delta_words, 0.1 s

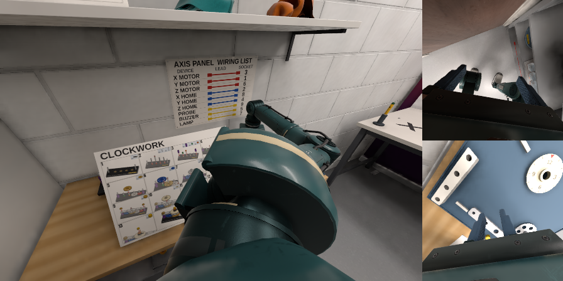R 189 449 598, 0 100 0, 99 0 -14, 31. L -284 647 -115, -8 99 8, 18 -7 98, 110. Base. Head -72 34. Camera 1312, 0 57 82, 100 0 0

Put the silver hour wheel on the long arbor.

R right 0 L right 0 B492507500 E501500
